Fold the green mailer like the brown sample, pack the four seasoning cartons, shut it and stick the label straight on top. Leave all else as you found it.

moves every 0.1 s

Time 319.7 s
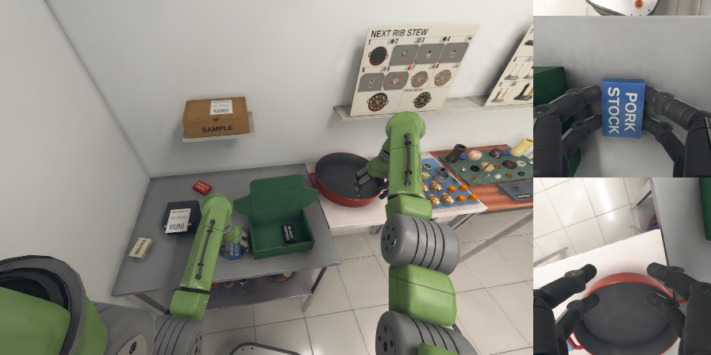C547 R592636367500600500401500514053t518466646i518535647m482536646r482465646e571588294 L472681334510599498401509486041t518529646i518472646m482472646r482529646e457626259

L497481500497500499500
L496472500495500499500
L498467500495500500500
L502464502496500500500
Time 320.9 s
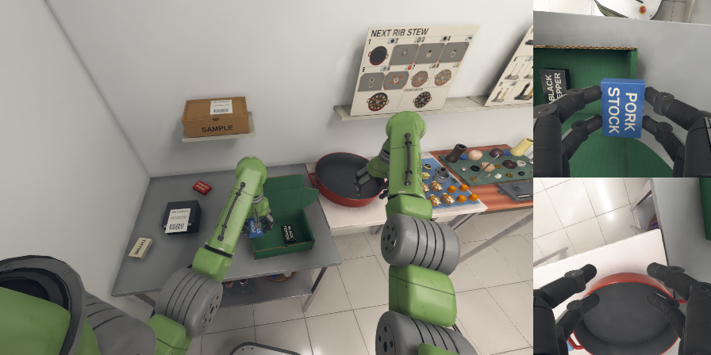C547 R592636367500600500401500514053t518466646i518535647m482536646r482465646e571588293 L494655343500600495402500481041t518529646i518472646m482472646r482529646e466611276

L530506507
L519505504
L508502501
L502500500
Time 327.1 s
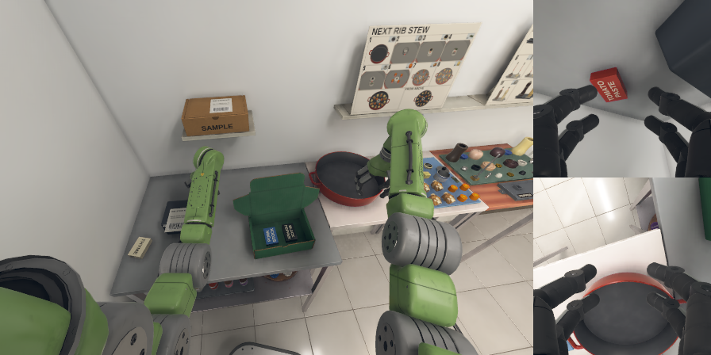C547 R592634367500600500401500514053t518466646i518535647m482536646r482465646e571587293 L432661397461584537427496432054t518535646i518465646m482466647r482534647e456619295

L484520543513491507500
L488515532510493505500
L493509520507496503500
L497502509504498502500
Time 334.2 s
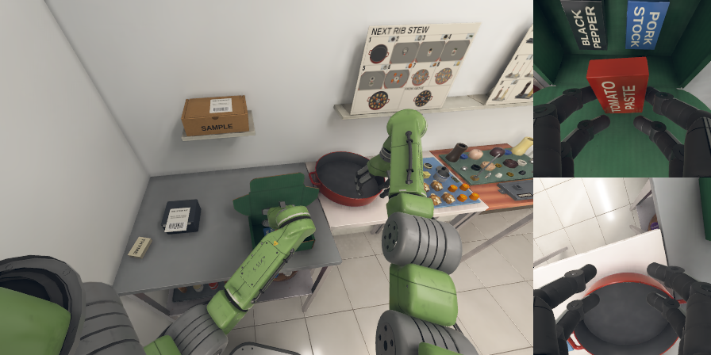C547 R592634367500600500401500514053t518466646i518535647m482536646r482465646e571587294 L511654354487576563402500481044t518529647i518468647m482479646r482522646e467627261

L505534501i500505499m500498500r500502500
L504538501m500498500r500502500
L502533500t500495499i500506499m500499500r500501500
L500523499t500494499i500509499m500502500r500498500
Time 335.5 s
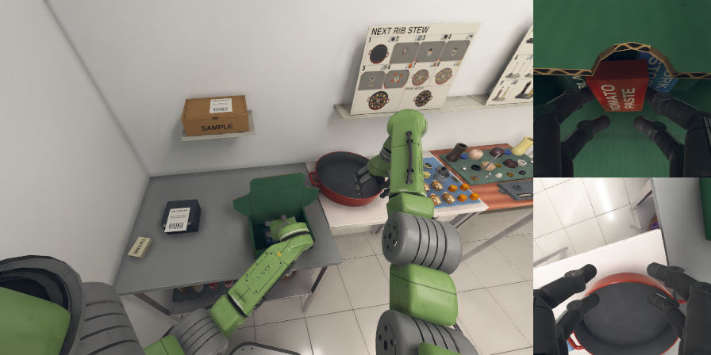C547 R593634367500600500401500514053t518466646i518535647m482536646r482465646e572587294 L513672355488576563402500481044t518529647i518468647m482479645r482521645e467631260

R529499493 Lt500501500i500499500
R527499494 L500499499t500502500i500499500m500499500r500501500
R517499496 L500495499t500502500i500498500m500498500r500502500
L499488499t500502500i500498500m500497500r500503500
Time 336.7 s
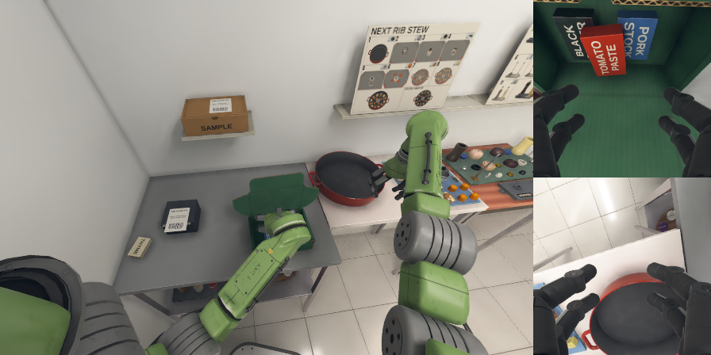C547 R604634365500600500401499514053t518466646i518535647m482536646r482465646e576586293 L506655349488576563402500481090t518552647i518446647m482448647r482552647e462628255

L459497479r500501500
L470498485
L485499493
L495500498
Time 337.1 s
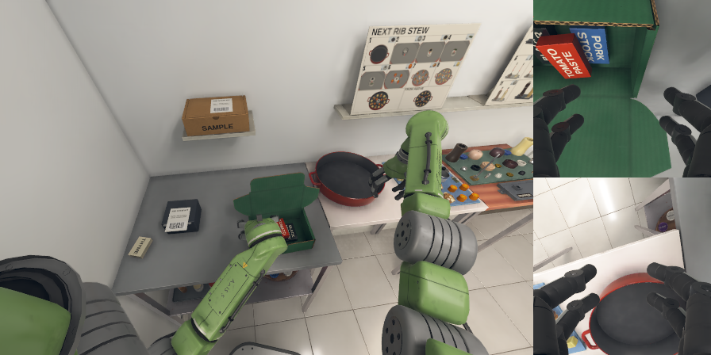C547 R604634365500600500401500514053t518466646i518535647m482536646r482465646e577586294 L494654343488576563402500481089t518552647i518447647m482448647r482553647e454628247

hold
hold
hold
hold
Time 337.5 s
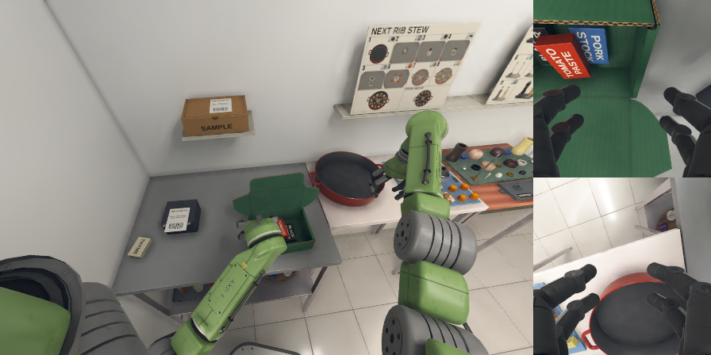C547 R604634365500600500401500514053t518466646i518535647m482536646r482465646e576586293 L494654343487576563402500481089t518552647i518447647m482447647r482553647e454628246

L498499498
hold
L498500499
hold
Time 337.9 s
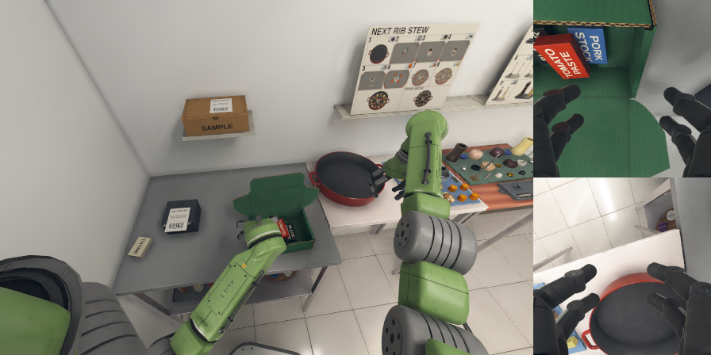C547 R604634365500600500401500514053t518466646i518535647m482536646r482465646e577586294 L493654343487576563402500481089t518552647i518447647m482447647r482553647e454628246

hold
hold
B499498504
B496490515
L500499499 B491479532
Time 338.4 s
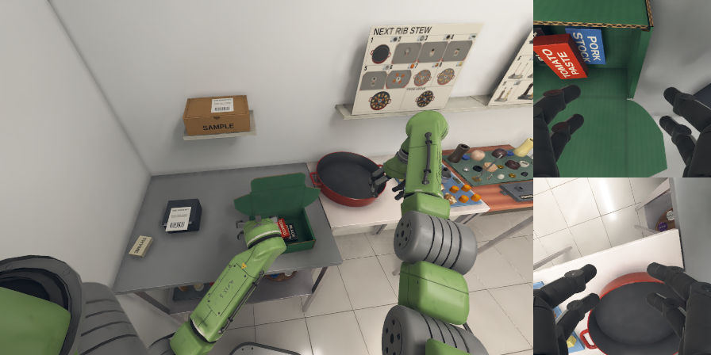C547 R604634365500600500401500514053t518466646i518535647m482536646r482465646e578586293 L494655343488577563402500481089t518552647i518447647m482447647r482553647e454628246

B486469548
B483461560
B481455568
B480451572
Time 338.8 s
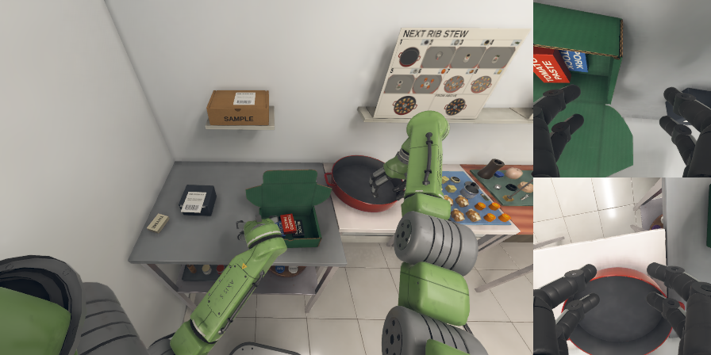C547 R604634365500600500401500514053t518466646i518535647m482536646r482465646e578586293 L494654343488576563402500481089t518552647i518447647m482447647r482553647e454628246

B480452572
B482457566
B485464556
B488473542
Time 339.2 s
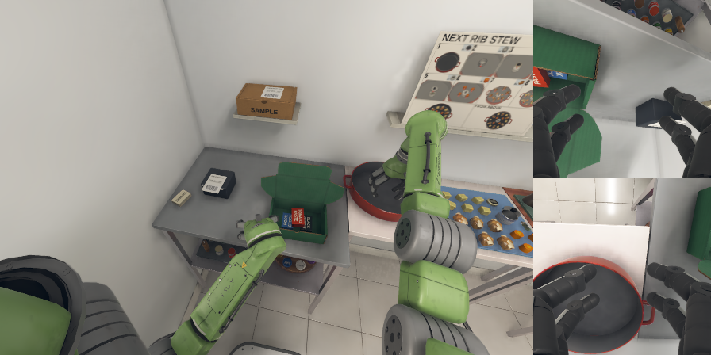C546 R603634366499600500401499514053t518466646i518535647m482536646r482465646e576586295 L493654344487576563402500481089t518552647i518447647m482447647r482553647e453628248

B492483526
B497494511
hold
hold
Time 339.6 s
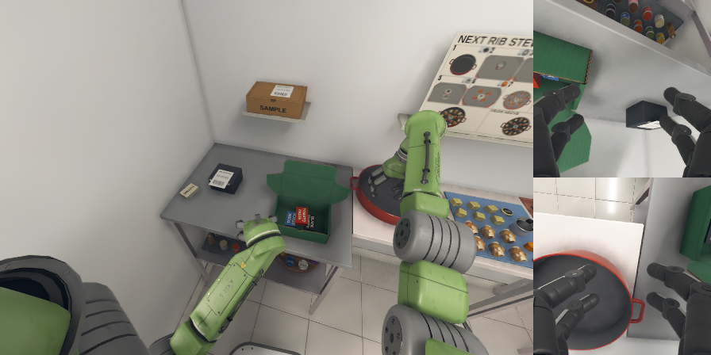C546 R603634365500600500401500514053t518466646i518535647m482536646r482465646e576586295 L493654344487576563402500481089t518552647i518447647m482447647r482553647e453628247

hold
hold
hold
L495498503499497499500t500502500i500498500m500498500r500502500
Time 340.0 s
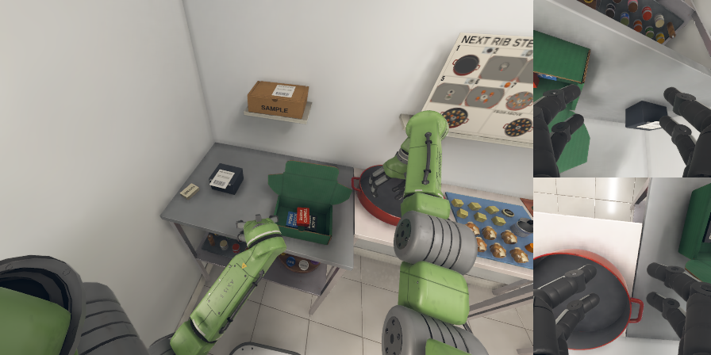C547 R604634365500600500401500514053t518466646i518535647m482536646r482465646e577586293 L494654343488576563402500481089t518552647i518447647m482447647r482553647e454628246

L487498510498493499500
L475497521496486497500
L465496530494480496500
L457494536493477495500
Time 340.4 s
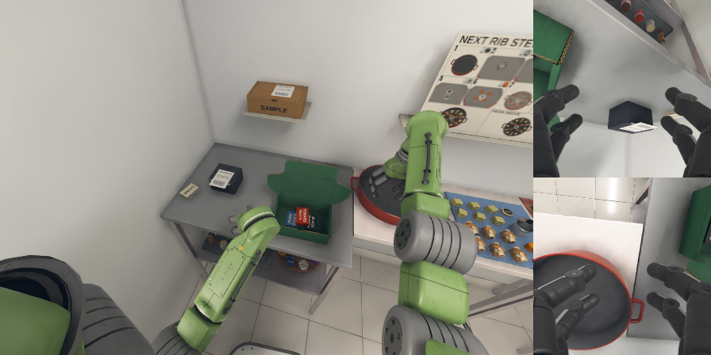C547 R604634365500600500401500514053t518466646i518535647m482536646r482465646e577586294 L484654351480580556407502463092t518554647i518446647m482446647r482554647e458626253

L453493538493476496500
L450494536494479496500
L448495533495483497500
L446496530497487498500
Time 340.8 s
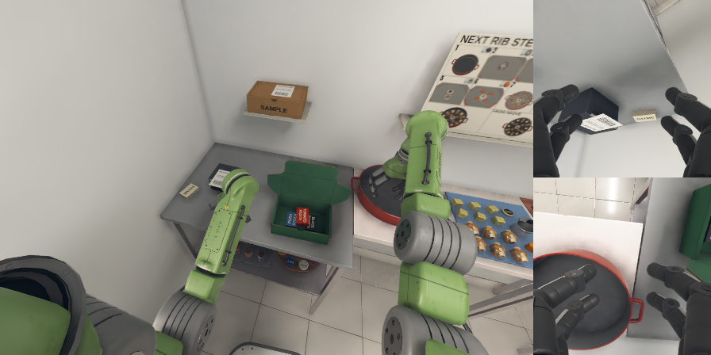C547 R604634365500600500401500514053t518466646i518535647m482536646r482465646e576586293 L464652365470587540422503438092t518554647i518446647m482446647r482554647e462621269

L445497529498490499500
L445500529498492499500
L446503530498493499500
L449508532498493499500
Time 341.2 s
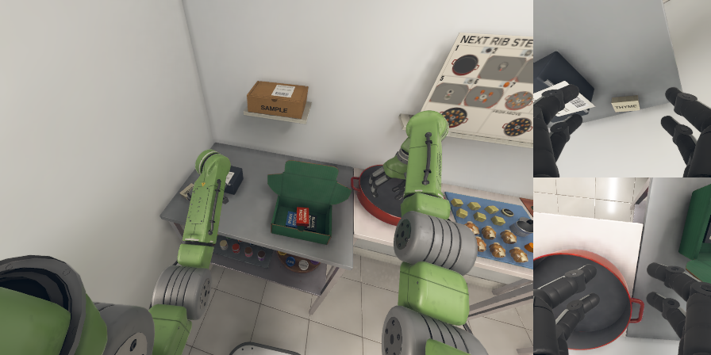C547 R604634365500600500401500514053t518466646i518535647m482536646r482465646e577586293 L441652377468589533431501428092t518554647i518446647m482446647r482554647e458618283

L453514535499492499500
L457520537499492499500
L460524538499493499500
L463524536499494499500
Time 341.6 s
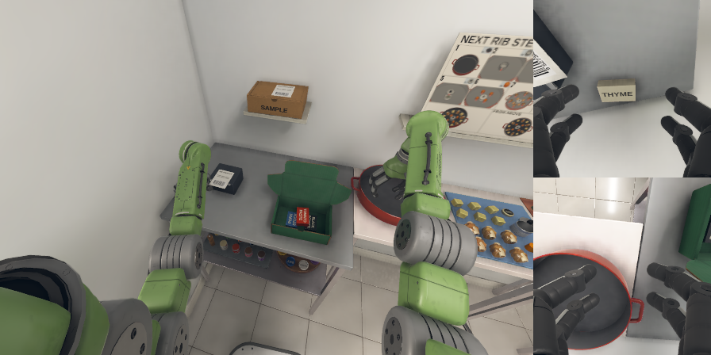C547 R604634365500600500401500514053t518466646i518535647m482536646r482465646e577586293 L423660392466590526440500420092t518554647i518446647m482446647r482554647e451612299

L467522533499494499500
L476516524500496499500
L485510515500498500500
L494505506
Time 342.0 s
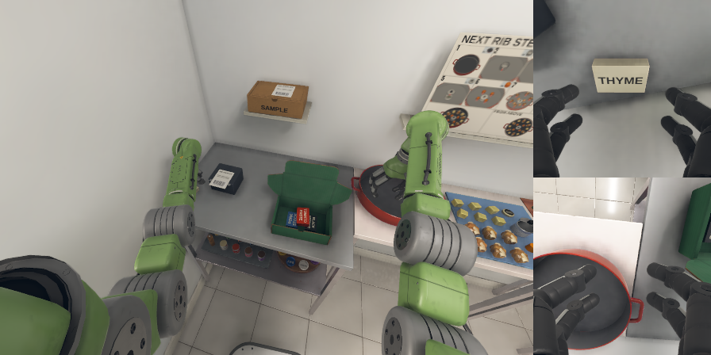C547 R604634364500600500401500514053t518466646i518535647m482536646r482465646e577586292 L412667402466592521445499416092t518554647i518446647m482446647r482554647e446605312

hold
L501499498501500500500
hold
L501500499t500499500i500501500m500501500r500499500
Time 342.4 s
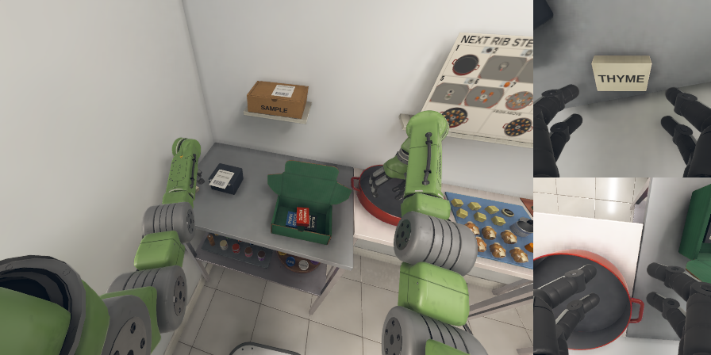C547 R604634364500600500401500514053t518466646i518535647m482536646r482465646e577586293 L411667403466591522445500416092t518554647i518446647m482446647r482554647e445605313

L499507500
L497514501500499500500
L496520500500498500500
L496521501
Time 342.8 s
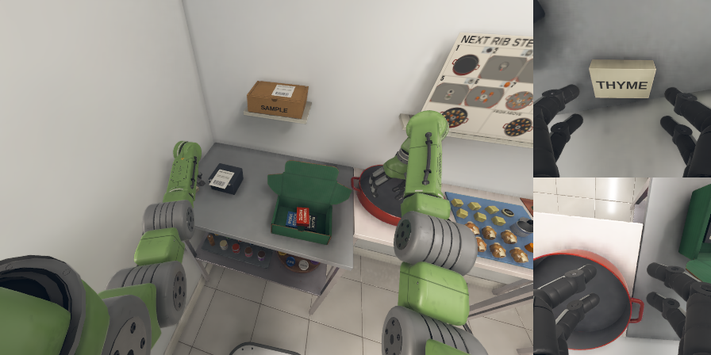C547 R604634364500600500401500514053t518466646i518535647m482536646r482465646e577586293 L410673404465591521447500415091t518553647i518446647m482446647r482554647e445605315

L497518500
L497512500
L499506498
L500501498
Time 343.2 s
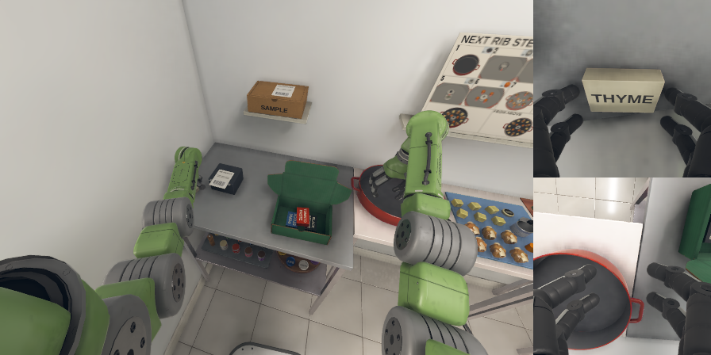C547 R604634364500600500401500514053t518466646i518535647m482536646r482465646e577586293 L409678405466591522447500415091t518553647i518446647m482446647r482554647e444605316

hold
Li500501500
Lt500498500i500503500m500503500r500498500
Lt500493500i500508500m500508500r500492500
Lt500489500i500512500m500512500r500489500
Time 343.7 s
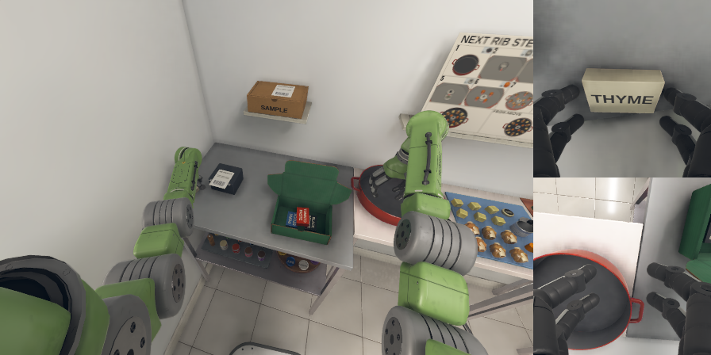C547 R604634364500600500401500514053t518466646i518535647m482536646r482465646e577586293 L409678405466591522447500415088t518551647i518447646m482449647r482552647e444605316

Li500512500m500512500r500489500
Lt500493500i500511500m500505500r500495500
Lt500495500i500505500m500505500r500495500
Lt501500500i500501500r500496500
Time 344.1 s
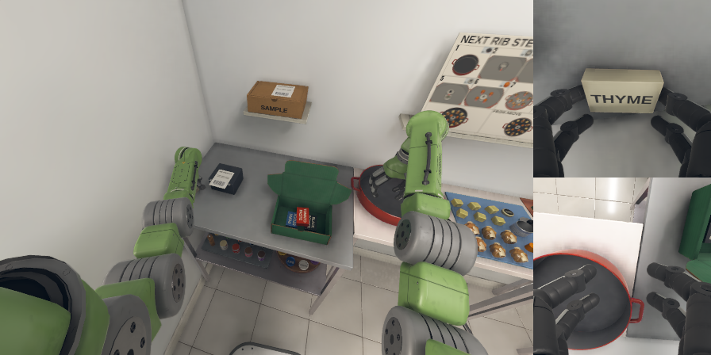C547 R604634364500600500401500514053t518466646i518535647m482536646r482465646e577586293 L409678405466591522447500415070t518543647i518456646m482459647r482542647e444605316

Lt500504500i500506500m500506500r500495500
Lt500500499i500511500m500510499r500491499
Lt500496499i500516499m500513498r500488498
Li500514499
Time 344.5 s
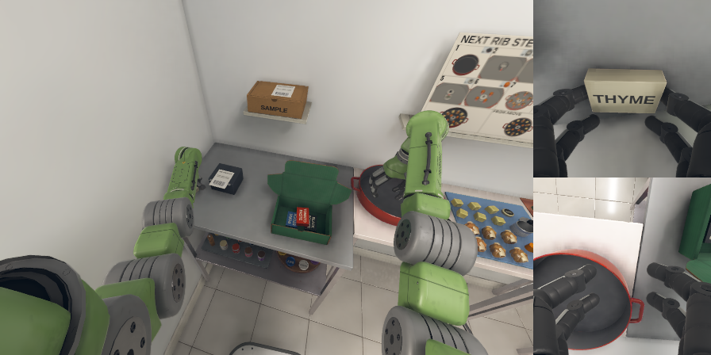C547 R604634364500600500401500514053t518466646i518535647m482536646r482465646e577586293 L409678405466591522447500415069t518545646i518460646m482469646r482533646e444605316

Lt500488499i500518498m500512498r500488498
Li500516498m500507499r500492499
Lt500490500i500513499m500502500r500497500
L500500497t500493500i500511499m500497501r500503501
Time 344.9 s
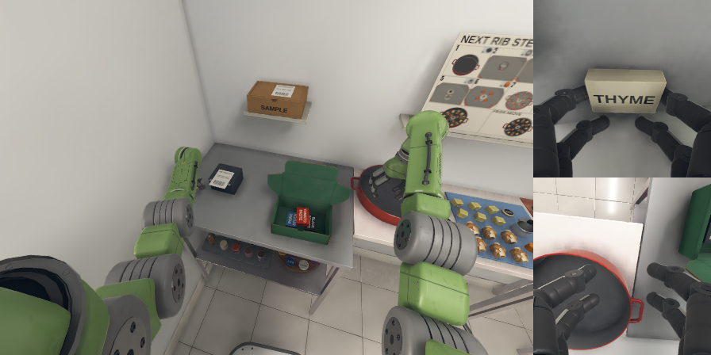C547 R604634364500600500401500514053t518466646i518535647m482536646r482465646e577586293 L409678405466591522447501415067t518543646i518461646m482478644r482523644e444605316

L501497497t500495500i500509500m500494502r500506502
L502492497t500496500i500508500m500494502r500507502
L504482496i500507500m500495501
L507474493t500497500i500506499m500496500r500504500
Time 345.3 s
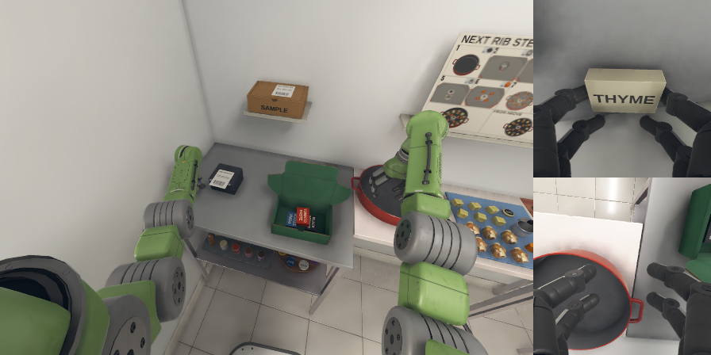C547 R604634364500600500401500514053t518466646i518535647m482536646r482465646e577586293 L410675404466591521447500415068t518544647i518460647m482472646r482530647e445605315

L513471487500502500500m500497500r500503500
L520472480500505500500m500497500
L529475473500508500500t500495500i500508500m500501500r500499500e514518470
L536478467500509500500t500492499i500511499m500504499r500496499
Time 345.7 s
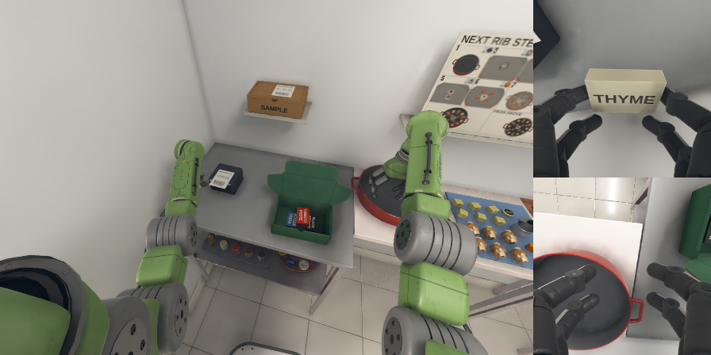C547 R604634364500600500401500514053t518466646i518535647m482536646r482465646e577586293 L418664397467591524442500419068t518544647i518460647m482469646r482532646e449610305

L540480463499510500500i500512499m500506499r500494499
L541480462499511500500
L541481463499511500500t500494500i500510499m500501500r500499500
L542482465499511500500t500495500i500509499m500498500r500503500
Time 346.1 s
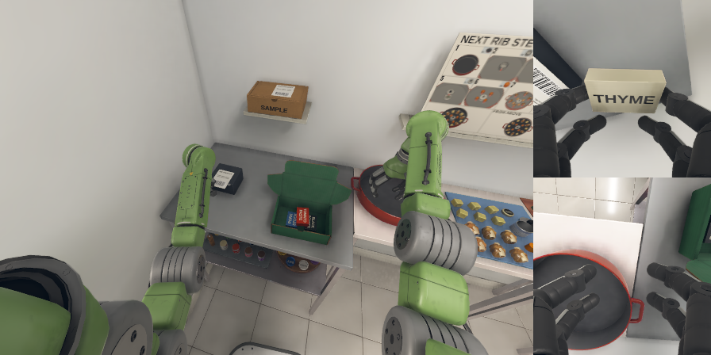C547 R604634365500600500401500514053t518466646i518535647m482536646r482465646e577586293 L434656383471591529430500429067t518544646i518460647m482475645r482527646e455616289

L544485470499512500500t500496500i500507499m500496500
L547489475500513500500t500496500i500506499m500496501r500504501
L552494482499515499500t500497500m500496501r500503501
L555498488499516499500t500496500i500507499m500499500
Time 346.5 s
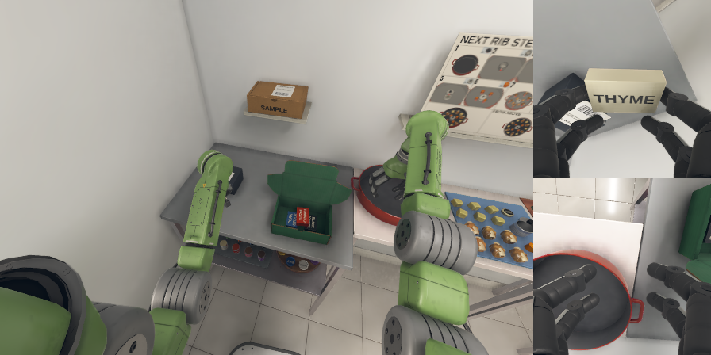C547 R604634365500600500401500514053t518466646i518535647m482536646r482465646e577586293 L454651373476591534418500443068t518544647i518460647m482470646r482531646e460617279

L557500492499517500500t500495500i500508500m500501500r500499500
L557500493500517500500t500493499i500509499m500503499r500497499
L557500494500517499500t500493500i500510499m500503500r500496499
L557501494500517499500
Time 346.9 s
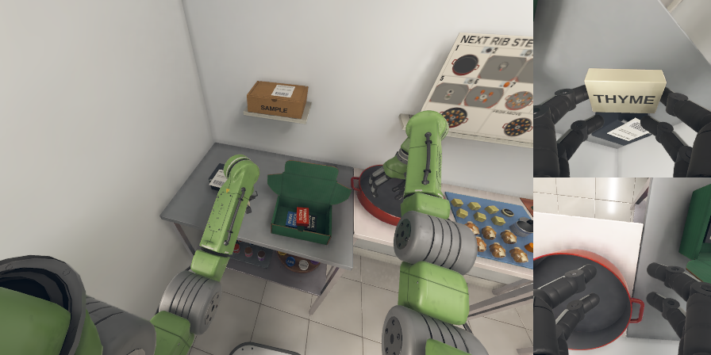C547 R604634365500600500401500514053t518466646i518535647m482536646r482465646e577586293 L477651371484591538407499464067t518544646i518460647m482472646r482529646e465618276

L556501494500517499500t500495500i500509499m500501500r500501500
L556501495500517499500i500508499m500498500
L556503496500518499500t500496500i500507500r500503501
L556504497500518500500t500497500i500506500m500497501r500503501
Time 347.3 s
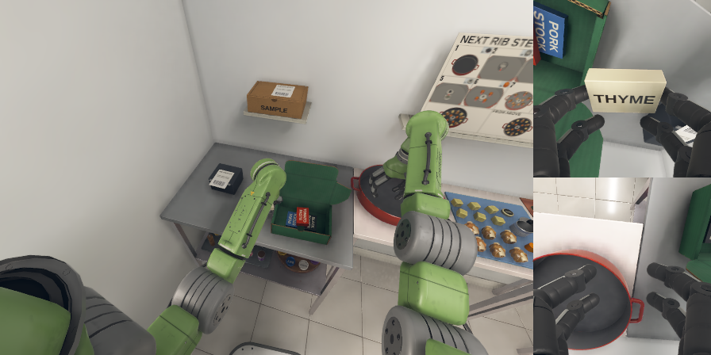C547 R604634365500600500401500514053t518466646i518535647m482536646r482465646e577586293 L501653370494591541401499487068t518544647i518460647m482472646r482530646e471617278

L556504498500517499500t500496500
L555503498500517499500t500495500i500508499m500501500r500500499
L552503498500516499500t500494499i500510498r500498499
Re501499502 L546503498500514499500t500493499m500503499r500497499e520498512
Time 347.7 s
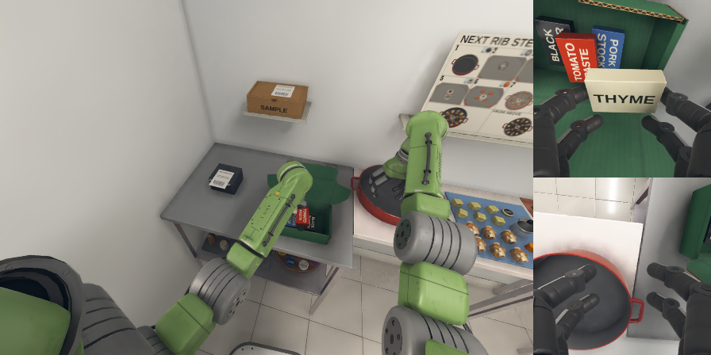C547 R604634365500600500401500514053t518466646i518535647m482536646r482465646e576586293 L524654369504591541401499511068t518544647i518460647m482471646r482531646e479615282

L534502498500511499500t500494500i500510499
L521501498500507499500i500509499r500499500
L508498499t500495500i500508499m500499500r500501500
L501500499500501500500i500507500
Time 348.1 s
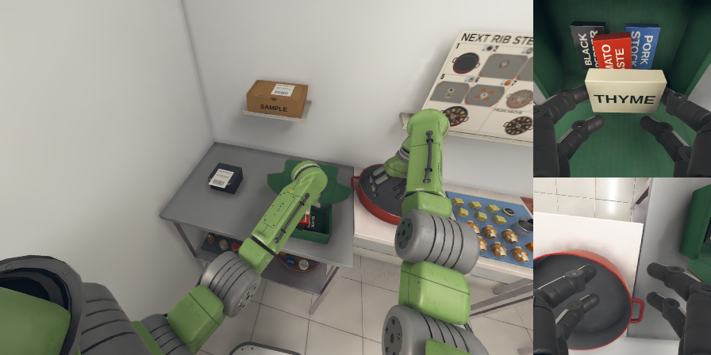C547 R604633365500600500401500514053t518466646i518535647m482536646r482465646e576585293 L535654369509591540402500522068t518544647i518461646m482473646r482529646e483614284

Lt500495500r500502501
hold
Li500509499r500500501
Lr500499500
Lt500494500
L499498500
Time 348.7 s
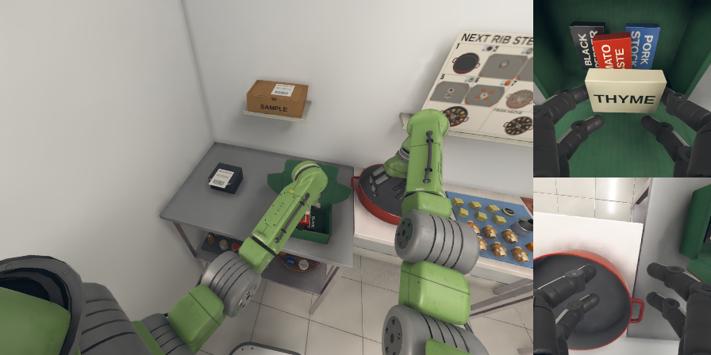C547 R604633365500600500401500514053t518466646i518535647m482536646r482465646e576585293 L535654369509591540402500522068t518544647i518461647m482472646r482530646e483614284

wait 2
L498500499
hold
L500504499
L504512498t500495499i500508499
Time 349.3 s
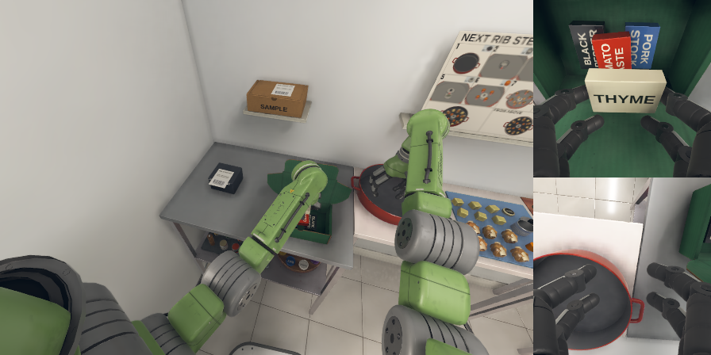C547 R604633365500600500401500514053t518466646i518535647m482536646r482465646e576585293 L535655369509591540402500522068t518544647i518460647m482472646r482530646e483614284

L506522498
L505527498t500495500
L502524498
L500516499t500495500i500507499m500499500r500501500
